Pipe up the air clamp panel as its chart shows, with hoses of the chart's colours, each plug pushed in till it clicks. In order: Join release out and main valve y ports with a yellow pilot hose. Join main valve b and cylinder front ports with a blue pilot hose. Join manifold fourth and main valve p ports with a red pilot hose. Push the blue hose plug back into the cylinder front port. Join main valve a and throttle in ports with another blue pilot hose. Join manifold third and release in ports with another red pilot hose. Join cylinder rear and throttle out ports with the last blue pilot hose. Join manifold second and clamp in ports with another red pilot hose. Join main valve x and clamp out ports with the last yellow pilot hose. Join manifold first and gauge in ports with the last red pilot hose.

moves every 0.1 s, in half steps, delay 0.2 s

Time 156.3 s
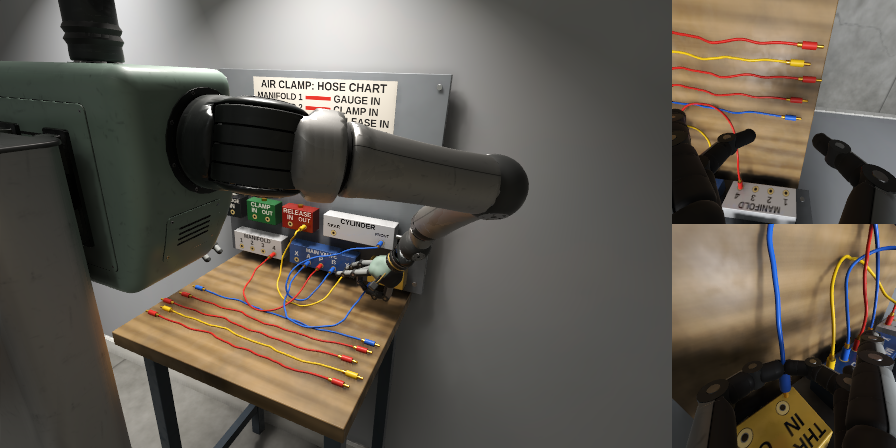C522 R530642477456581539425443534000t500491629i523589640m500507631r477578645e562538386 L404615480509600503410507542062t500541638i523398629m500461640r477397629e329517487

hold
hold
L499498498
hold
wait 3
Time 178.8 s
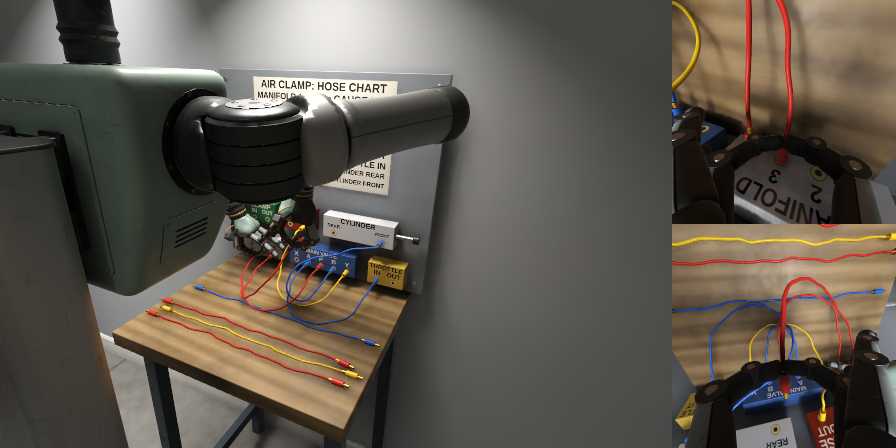C522 R480604467487598515411482542000t500490628i523586642m500507631r477579645e548515417 L445639525537593499415534539000t500511630i523410638m500493632r477409638e358537496

hold
L500496496t500487491m500520485r500501501
Li500501501m500521484
Lr500501500
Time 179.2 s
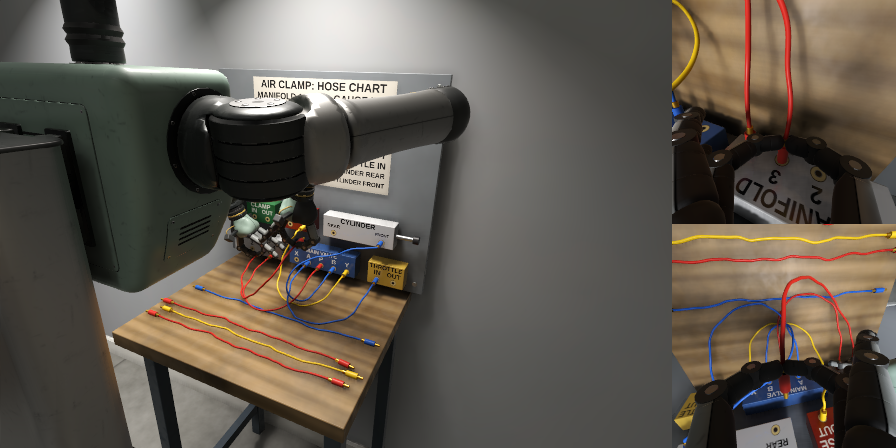C522 R480604467487598515411482542000t500490628i523586642m500507631r477579645e548515417 L445639525538593501415535539000t500511630i523410639m500493632r477409639e357536496

L499498498t500491493i500497498m500515488r500497497
Lt500500497i500491494m500502495r500490493
Lt500506500i500488491m500493498r500487491
Lt500507500i500490492m500491499
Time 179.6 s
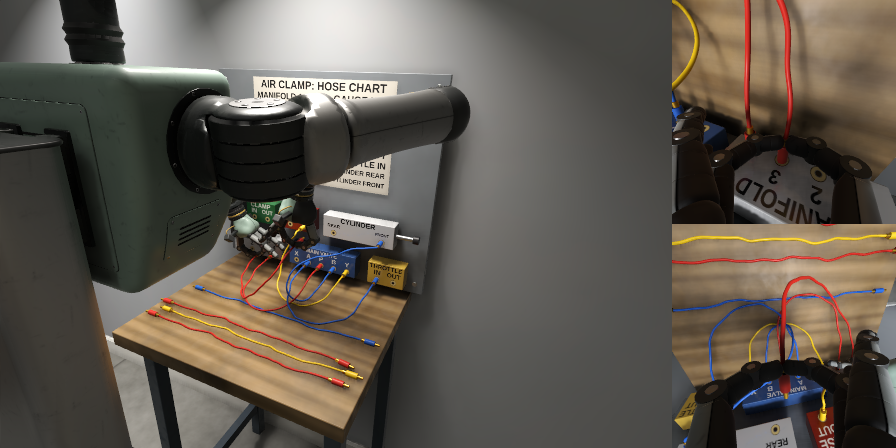C522 R480604467487598515411482542000t500490628i523586642m500507631r477579645e548515417 L445639525538592501415535539001t500511630i523409638m500493632r477409638e357536496

Lt500507500m500491500r500496496
Lt500504500m500496501r500498498
Lt500501500r500497497
L499496498
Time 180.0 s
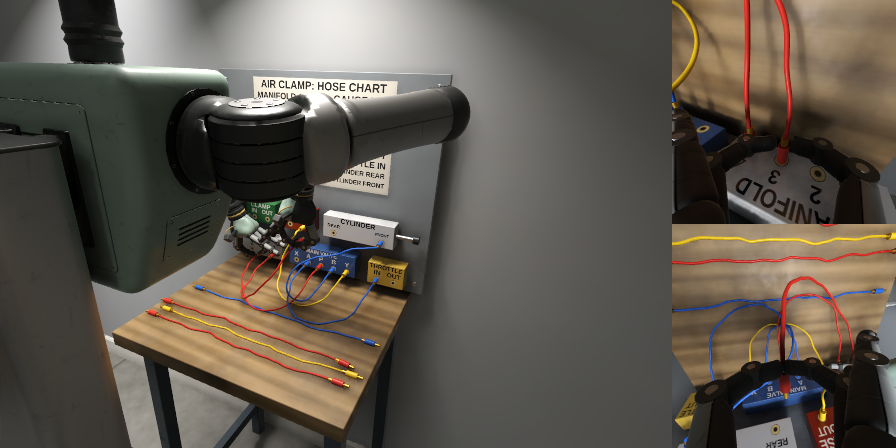C522 R480604467487598515411482542000t500490628i523587642m500507631r477579645e548515417 L445639525538592501415535539015t500517629i523399631m500484630r477400631e356536496

L493484494
L488468488
L480456467
L474452444
L467450425498494501500
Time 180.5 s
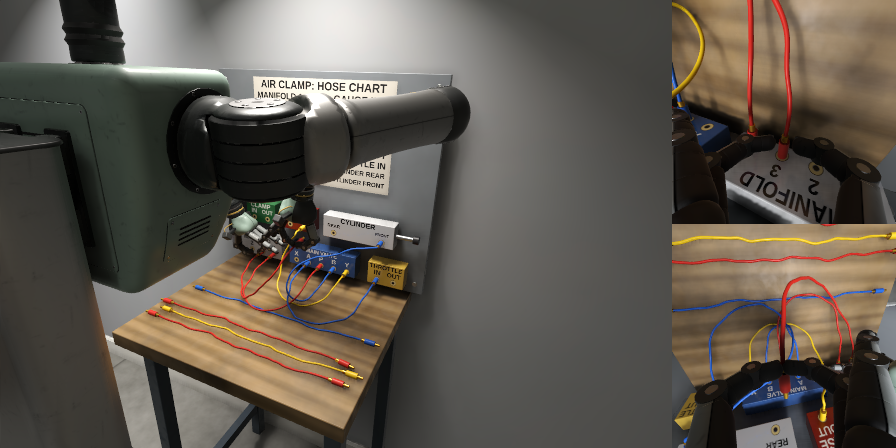C522 R480604467487598515411482542000t500490628i523587642m500507631r477579645e548515417 L444636524538592501415535539016t500518629i523398630m500484631r477400631e354534496

L461454412497488504500e447474485
L454464411495474509500
R497498499 L446478417493462512500
R485498505 L440486420491454513500
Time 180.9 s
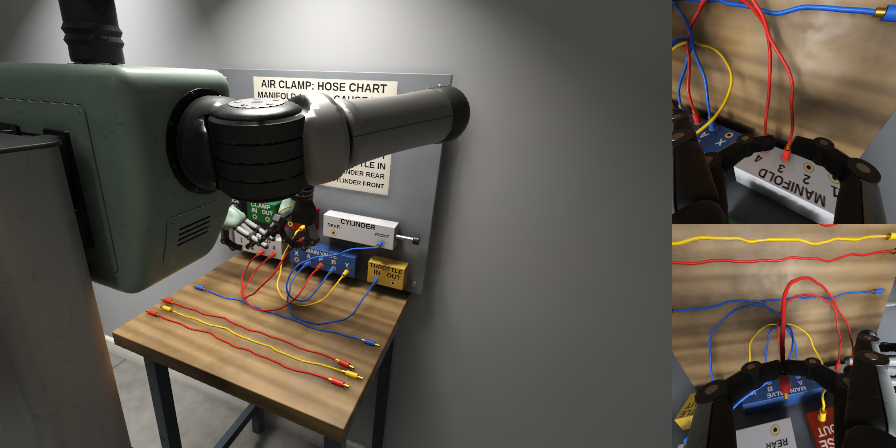C522 R480604467487598515411482542000t500490628i523587642m500507631r477579645e548515417 L436626509537593502413534535016t500518629i523398630m500484631r477400631e342529493

R467498514 L439490423489452514500
R440498524 L438492425490450516500
R421498533502498499500 L436494426490448516500e497490499
R412500544 L437494428490448516500
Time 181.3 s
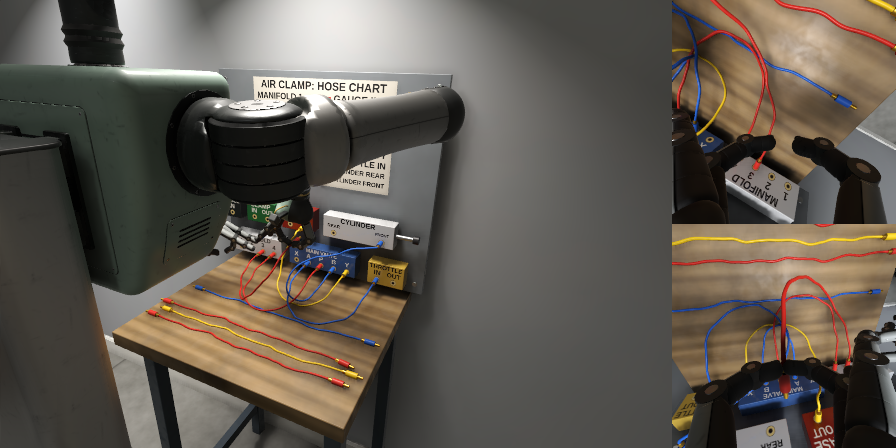C522 R476604468487598515411482542000t500490628i523587642m500507631r477579645e545515420 L424623492527596507404527504016t500518629i523398630m500484631r477400631e334528489

R418504552 L439492427490450516500
R448514569500500500500e434508549 L441492426490452516500
R486522582e449508533 L446492433492454515500e513484509
R514526582e467512520 L459494446493462512500e516476510
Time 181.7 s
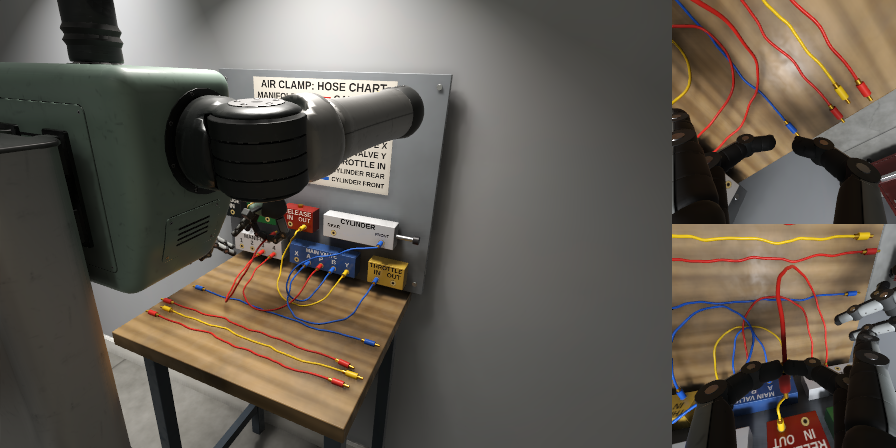C522 R459604478488598515411482541000t500490628i523587642m500507631r477579645e530516434 L410622477513599507407515466016t500518629i523398630m500484631r477400631e333526489

R530524572e479514512 L474496464495476509500
R533516562 L488496479495488504500
R526510550
R520506542
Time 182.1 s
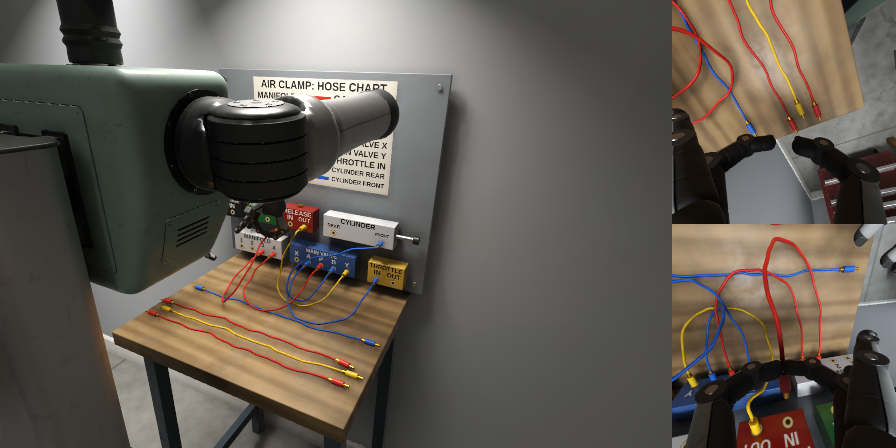C522 R459610496488598515411483541000t500490628i523587642m500507631r477579645e521518439 L400621466503600504419505441016t500518629i523398630m500484631r477400631e335523490

R515506531
R510502517
hold
hold
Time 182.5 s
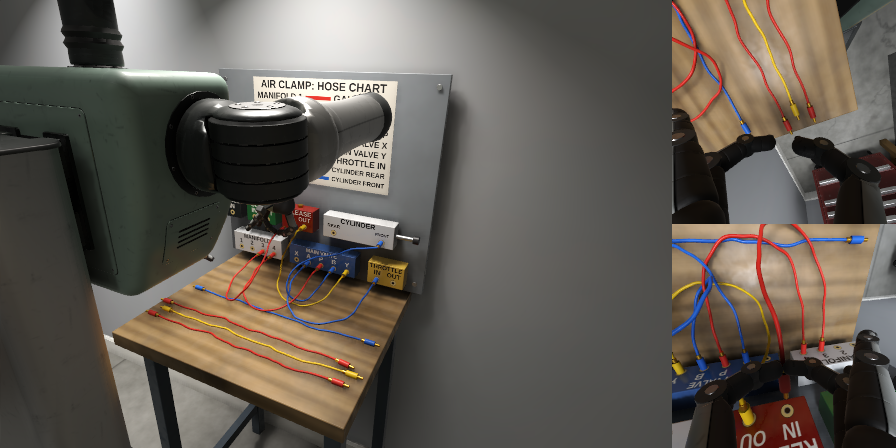C522 R464612506488598515410482541000t500490628i523587642m500507631r477579645e518519441 L399621465503600503420504440016t500518629i523398630m500484631r477400631e335524490

R502498495
hold
hold
hold
